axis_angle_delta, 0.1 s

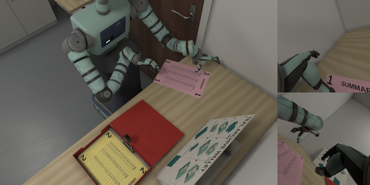R 416 46 96, 74 16 -65, 64 9 76, 15, tips 13 20 104, 13 58 105, 6 36 62. L 616 272 72, 31 -2 -95, -45 -88 -13, 81, tips 12 31 89, 18 -110 89, 4 -111 91. Base. Camera 953 -542 1048, -44 36 -83, 70 71 -7

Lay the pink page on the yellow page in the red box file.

right position: -2.9 3.6 -2.5; rotation: 0.16 -0.85 0.50 9.0; gripper: 1.5; thumb: 0.0 0.0 0.0; index: 0.0 -0.1 0.0; middle: 0.0 0.0 0.0
left position: 0.0 0.0 0.0; thumb: 0.0 0.0 0.0; index: 0.1 0.0 0.1; middle: 0.0 0.0 0.0
base: 0.0 0.0 0.0
